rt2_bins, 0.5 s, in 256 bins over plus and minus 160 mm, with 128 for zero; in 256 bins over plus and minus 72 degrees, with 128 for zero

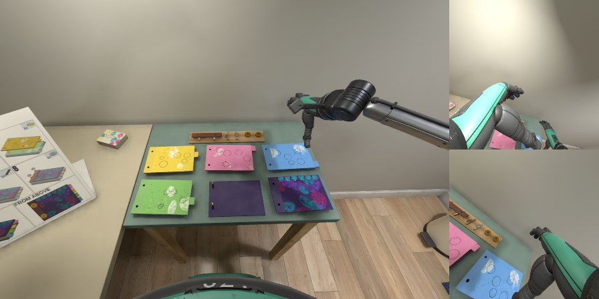R 536 -227 153, 10 2 -99, 99 8 10, 96, tips 15 -36 106, 21 130 107, 4 130 109, -13 131 104, -31 125 83. L 465 58 530, 24 -82 -51, -92 -36 14, 96, tips 15 12 123, 21 -106 124, 4 -106 125, -13 -107 122, -28 -104 102. Base. Head 0 48. Camera 98 0 565, 64 0 -77, 0 -100 0

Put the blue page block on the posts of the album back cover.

0 119 133 119 130 135 125 0 128 128 128 128 128 128 128 128 128 128 128 128 128 128 128 128 128 128 128 128 128 0 128 128 128 128 128 128 128 128 128 128 128 128 128 128 128 128 128 128 128 128
